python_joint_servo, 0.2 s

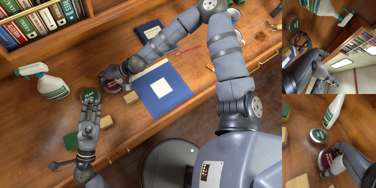R joints -56 117 26 114 48 -29 77, 517 -328 24, 0 11 -99, 100 0 0, 85, tips 16 -2 125, 21 98 125, 4 99 125, -13 94 121, -27 95 107. L joints 32 2 -33 82 -53 48 -112, 523 -121 253, -21 -51 84, -39 83 41, 96, tips 15 10 124, 21 -104 124, 4 -104 125, -13 -105 122, -28 -103 103. Torso joints 683. Camera 364 0 868, 1 -35 -94, -98 -21 6
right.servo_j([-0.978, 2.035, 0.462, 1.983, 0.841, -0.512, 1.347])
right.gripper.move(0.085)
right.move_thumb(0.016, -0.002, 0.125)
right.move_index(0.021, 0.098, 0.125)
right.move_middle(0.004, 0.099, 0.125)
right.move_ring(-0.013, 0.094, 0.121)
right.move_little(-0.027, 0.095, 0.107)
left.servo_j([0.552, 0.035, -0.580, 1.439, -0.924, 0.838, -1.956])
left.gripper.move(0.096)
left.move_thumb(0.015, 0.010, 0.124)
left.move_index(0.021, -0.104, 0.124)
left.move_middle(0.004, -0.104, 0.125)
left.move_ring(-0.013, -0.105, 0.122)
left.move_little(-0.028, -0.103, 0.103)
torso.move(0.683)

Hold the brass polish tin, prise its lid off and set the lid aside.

right.servo_j([-0.904, 2.035, 0.430, 2.001, 0.908, -0.523, 1.301])
right.gripper.move(0.070)
right.move_thumb(0.018, 0.055, 0.116)
right.move_index(0.020, 0.064, 0.125)
right.move_middle(0.004, 0.080, 0.124)
right.move_ring(-0.012, 0.085, 0.121)
left.servo_j([0.552, 0.036, -0.580, 1.442, -0.925, 0.837, -1.955])
left.move_thumb(0.015, 0.011, 0.123)
